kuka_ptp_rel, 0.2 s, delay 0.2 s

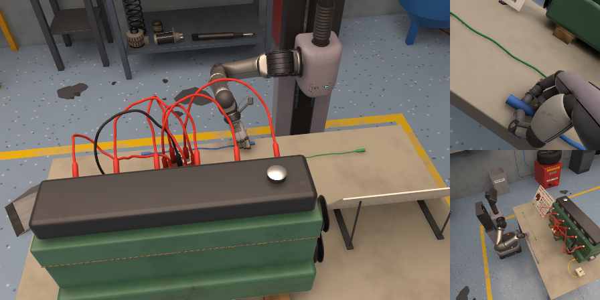R joints 127 131 64 133 -89 -69 11, 323 -315 -3, 0 38 -93, 100 1 0, 4, tips 15 27 90, 15 48 91, 5 37 57, -8 35 51. Torso joints 527. Base. Camera 1390 -472 1102, -69 4 -72, 10 99 -4

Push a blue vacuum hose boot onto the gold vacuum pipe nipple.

PTP_REL {A1 0.14, A2 -0.54, A3 1.36, A4 0.22, A5 0.82, A6 -0.96, A7 0.83}
GRIP(0.0)
